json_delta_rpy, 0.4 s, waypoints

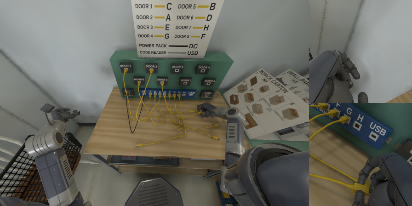R 501 -411 37, 20 25 -95, 98 2 21, 1, tips 17 35 106, 21 58 108, 7 44 62, -10 41 56, -22 41 51. L 510 350 222, 79 -31 -52, -38 -93 -3, 15, tips 17 -26 107, 17 -68 108, 7 -44 74, -10 -40 66, -21 -39 59. Base. Head -9 48. Camera 110 -13 648, 66 -11 -74, -16 -99 0

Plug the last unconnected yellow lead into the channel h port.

{"right": {"position": {"x": -17.7, "y": 18.8, "z": 10.8}, "rotation": {"roll": -1.1, "pitch": 4.3, "yaw": 38.0}, "grip": 0.00, "thumb": {"thumb_x": 3.1, "thumb_y": 20.5, "thumb_z": -13.8}, "index": {"index_x": 0.8, "index_y": -17.8, "index_z": -12.9}, "middle": {"middle_x": 0.0, "middle_y": 1.5, "middle_z": 0.2}, "ring": {"ring_x": -0.8, "ring_y": 1.8, "ring_z": -0.8}, "little": {"little_x": 0.4, "little_y": -0.2, "little_z": 0.6}}, "left": {"position": {"x": 0.4, "y": -0.2, "z": -0.2}, "grip": 0.16, "thumb": {"thumb_x": 0.1, "thumb_y": -0.1, "thumb_z": 0.0}, "index": {"index_x": -0.1, "index_y": 0.2, "index_z": -0.1}, "middle": {"middle_x": 0.0, "middle_y": 0.0, "middle_z": 0.1}, "ring": {"ring_x": -0.1, "ring_y": -0.1, "ring_z": -0.7}, "little": {"little_x": 0.3, "little_y": 0.0, "little_z": 0.0}}, "head": {"pan": -0.1, "tilt": 0.0}}
